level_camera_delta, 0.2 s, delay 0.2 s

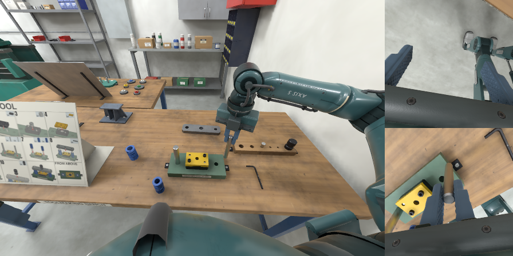R 131 322 308, 0 100 0, 89 0 -45, 15. L -433 340 68, 0 100 0, 98 0 22, 97. Base. Head -13 41. Camera 474, 0 66 75, 100 0 0

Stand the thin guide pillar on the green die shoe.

R464509481500500500492 L500500500500500500500 B500500500 E500500
